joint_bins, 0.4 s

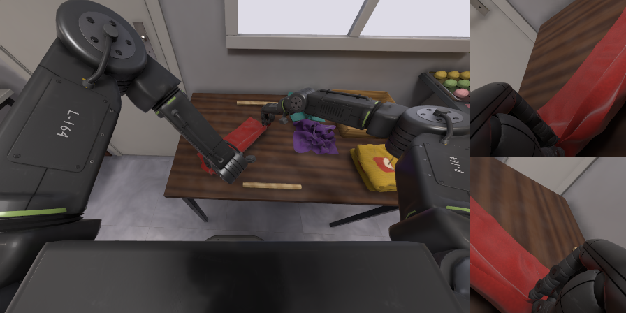R joints 81 39 -102 78 95 -31 -14, 618 -135 827, 5 5 -100, 67 74 7, 0, tips 13 33 104, 21 41 105, 3 40 105, -11 38 102, -23 40 92. L joints 109 1 -136 123 62 -79 159, 405 59 829, 5 5 -100, -86 -51 -7, 0, tips 12 -30 104, 14 -42 105, 5 -41 105, -10 -38 102, -23 -40 92. Torso joints 682. Base. Head 0 58. Camera 123 -1 1337, 53 0 -85, 0 -100 0

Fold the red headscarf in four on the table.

122 127 127 124 128 126 124 0 128 128 128 128 128 128 128 128 128 128 128 128 128 128 128 117 123 125 121 123 134 134 0 128 128 128 128 128 128 128 128 128 128 128 128 128 128 128 128 128 128 128 128 128
